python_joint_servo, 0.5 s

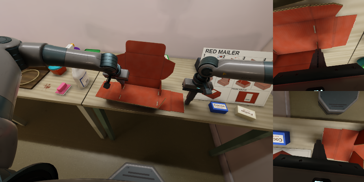R joints 91 48 -106 114 -95 77 -107, 545 -252 800, 0 0 -100, 11 99 0, 0. L joints 91 39 -104 119 -124 72 -98, 630 156 839, 46 -5 -89, 10 99 0, 2. Torso joints 630. Base. Camera 132 8 1351, 64 7 -76, 11 -99 0
right.servo_j([1.593, 0.835, -1.842, 1.982, -1.661, 1.335, -1.875])
right.gripper.move(0.000)
left.servo_j([1.586, 0.689, -1.811, 2.085, -2.167, 1.265, -1.710])
left.gripper.move(0.002)
torso.move(0.630)
base.move(0.000, 0.000, 0.000)

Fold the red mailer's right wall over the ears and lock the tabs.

right.servo_j([1.583, 0.812, -1.836, 1.982, -1.669, 1.331, -1.848])
left.servo_j([1.583, 0.687, -1.812, 2.075, -2.161, 1.259, -1.716])
left.gripper.move(0.000)
